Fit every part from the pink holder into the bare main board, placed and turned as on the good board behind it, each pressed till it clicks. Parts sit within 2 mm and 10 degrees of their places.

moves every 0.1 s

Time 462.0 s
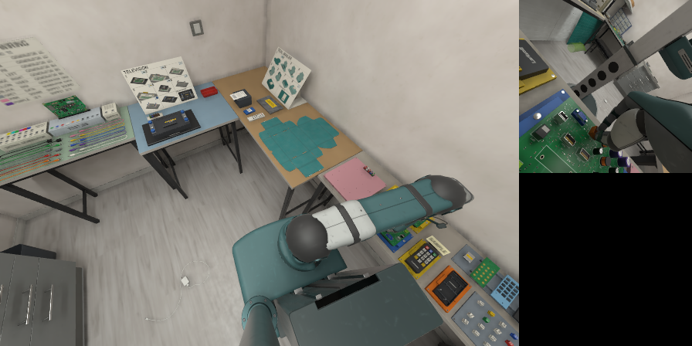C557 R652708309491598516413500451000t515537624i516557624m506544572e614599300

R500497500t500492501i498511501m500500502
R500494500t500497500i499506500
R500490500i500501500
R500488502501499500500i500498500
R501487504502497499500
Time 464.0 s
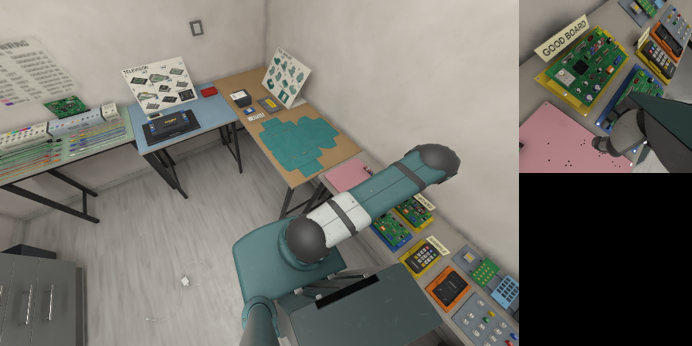C557 R661702353470580552536560429010t515529624i515564625m507544574e604585314

R505500531506469487500
R504500531505469486500
R504500531504469486500
R503499531503469485500
R503499531502469484500
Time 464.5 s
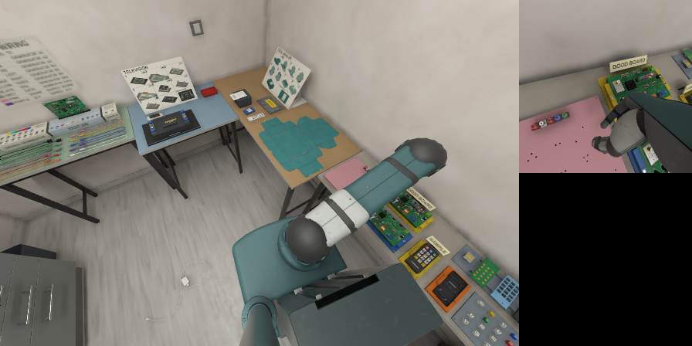C557 R664702369463585539581549469010t515529624i515564625m507544574e601586320

R502499531501469484500
R501499530500470483500
R501500529500471482500
R500500529499471482500
R500500528498474482500
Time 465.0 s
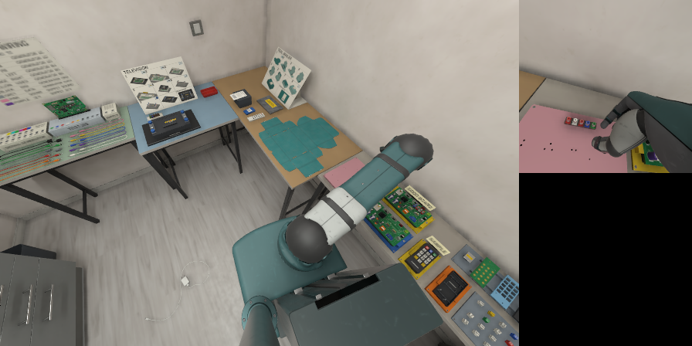C557 R665702384475595520596521520010t515529624i515564625m507544574e598588326

R500499525498477483500
R499500520498482486500
R499503514499487490500
R499507509499492493500
R499511504500496496500
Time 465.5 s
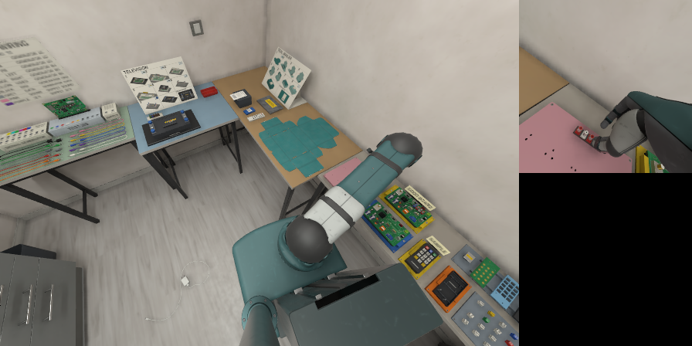C557 R666703393492599511588502547010t515529624i515564625m507544574e596591329

R499512502
R499510500500500500500
R500506500
hold
hold
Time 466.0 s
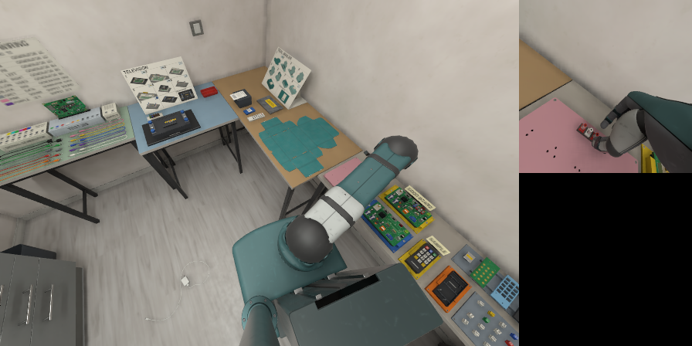C557 R666708393493599511587500549010t515529624i515564625m507544574e597595330

hold
R499506500t500501500i500499500
R499512500
R499513501
R500510501
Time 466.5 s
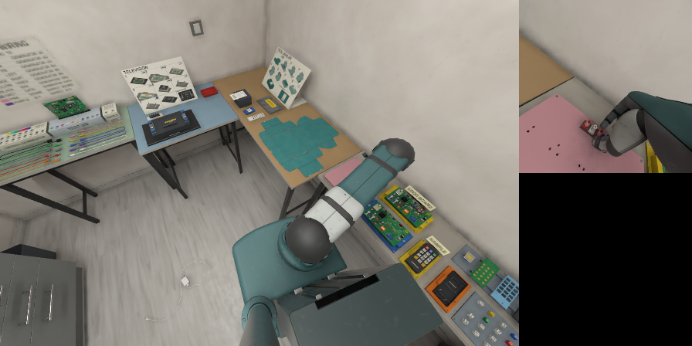C557 R665712394493599511587500549008t515530624i515564625m507544574e597598330

R499508500
R500505499
hold
hold
hold
Rt500499500
hold
R499501500
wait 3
R500500501
hold
hold
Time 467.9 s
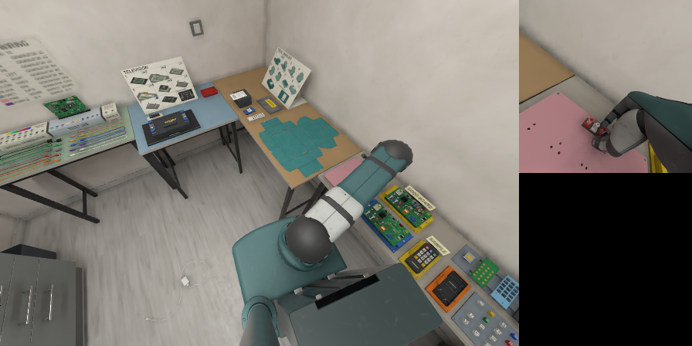C557 R665714394493599511587500549009t515530624i515563625m507544574e597600331

hold
Rt500505500i501495500
hold
Ri501495500
Rt500504500i500495500
Rt500501499i500498499
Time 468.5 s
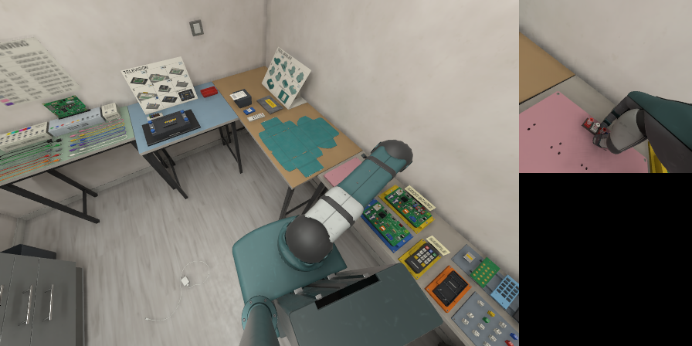C557 R665714394493599511587500549003t515534625i516559626m506544574e597600331

Rt500505498i500494498m500499499
Rt501509497i502491496m500500497
hold
Rm500500497
Ri501493498m500500497
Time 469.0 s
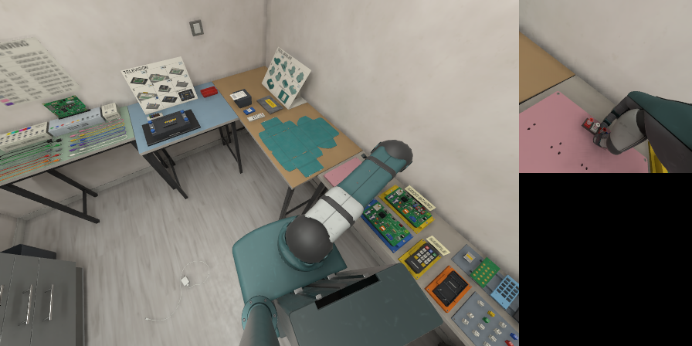C557 R665714394493599511587500549001t515535624i517557625m507544571e597600331

R499499500m500500497
R499498500m500500497
R500497500
R500496500i501492497m500500497
R500492500
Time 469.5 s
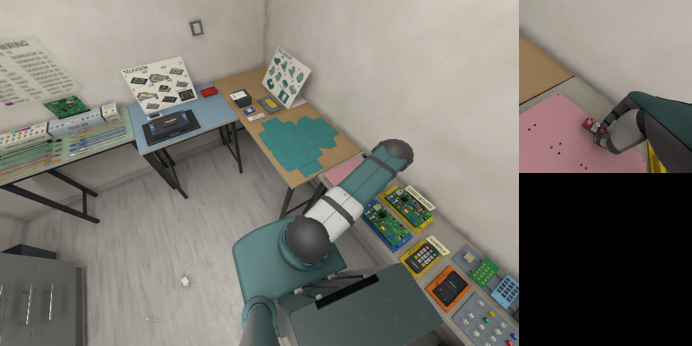C557 R665713394493599511587500549001t515535624i516558625m507544567e597599331

R500486500
R500479499m500500497
R500474498499499500500
R502474493496496500500
R504480486491492500500
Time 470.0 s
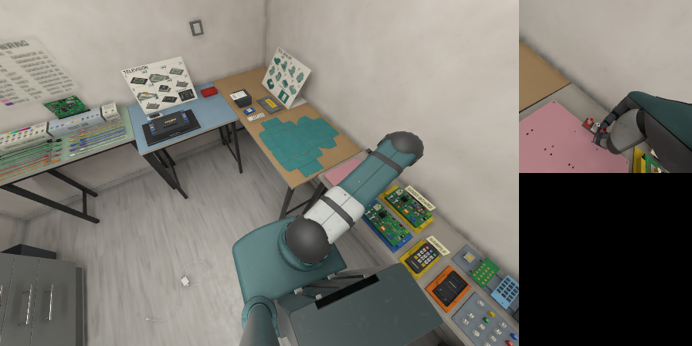C557 R666702392494599509586501551001t515535624i516558625m507544563e596590329

R507489477486487500500
R509496467482482500500
R509499459479478501500
R509500452478475503500
R508500450478472504500
